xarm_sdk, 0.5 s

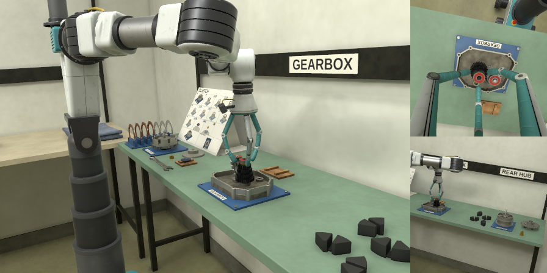R 426 -293 107, 0 0 -100, 32 95 0, 48, tips 0 -30 199, 27 16 200, -26 15 199. Base. Camera -118 -1145 416, 43 88 -22, 89 -45 -6
arm.set_servo_cartesian([426.2, -292.8, 107.1, 179.9, 0.0, 161.3])
arm.set_gripper_position(235)
arm.move_thumb(0.0, -30.1, 199.5)
arm.move_index(26.9, 15.9, 199.8)
arm.move_middle(-26.5, 15.0, 199.5)
base.move(0.0, 0.0, 0.0)

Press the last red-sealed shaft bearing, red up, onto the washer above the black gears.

arm.set_servo_cartesian([431.5, -298.7, 168.6, 173.1, 3.7, 161.0])
arm.set_gripper_position(327)
arm.move_thumb(0.0, -41.5, 199.5)
arm.move_index(35.9, 20.9, 199.7)
arm.move_middle(-35.6, 20.2, 199.5)
base.move(0.2, 0.0, 0.0)
